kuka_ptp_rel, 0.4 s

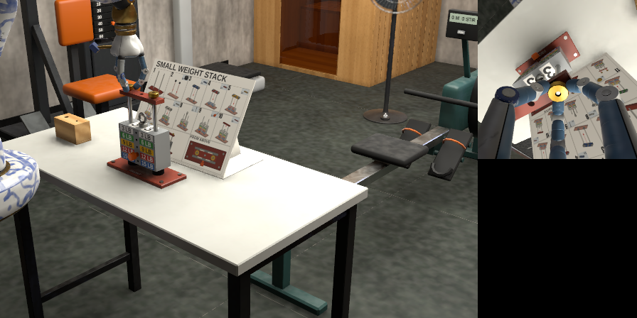R joints 42 20 38 94 -13 71 -27, 496 -94 257, 0 0 -100, 90 44 -1, 25, tips 0 -20 147, 20 11 146, -15 10 146. Torso joints 512. Base. Camera -611 -1532 773, 68 62 -39, 67 -74 0

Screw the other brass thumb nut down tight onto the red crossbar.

PTP_REL {A1 -4.79, A2 -1.27, A3 -6.52, A4 0.18, A5 2.38, A6 -0.42, A7 46.02}
GRIP(8.7)
SET_thumb({thumb_x 0.0, thumb_y 10.4, thumb_z -6.5})
SET_index({index_x -11.3, index_y -6.4, index_z -9.6})
SET_middle({middle_x 10.5, middle_y -7.2, middle_z -9.9})
